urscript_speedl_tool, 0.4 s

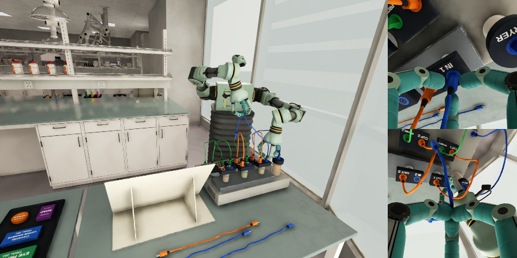R 275 247 960, 41 91 9, 89 -42 19, 0, tips 0 -9 133, 6 4 133, -6 3 133. L 417 475 921, -13 99 -4, 95 14 29, 22, tips 0 18 132, 16 -10 132, -17 -10 132. Base. Camera 658, 1 33 94, 100 -4 0

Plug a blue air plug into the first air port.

speedl(in_tool([0.000, 0.000, 0.000, 0.00, 0.00, 0.00]), a=5) # right
rq_move(232) # right
set_thumb([0.000, 0.000, 0.000]) # right
set_index([0.000, 0.000, 0.000]) # right
set_middle([0.000, 0.000, 0.000]) # right
speedl(in_tool([0.001, 0.064, -0.119, 0.01, -0.01, 0.00]), a=5) # left
rq_move(214) # left
set_thumb([0.000, 0.001, 0.003]) # left
set_index([0.002, 0.003, 0.000]) # left
set_middle([0.003, 0.001, 0.001]) # left
set_base([0.000, 0.000, 0.000])
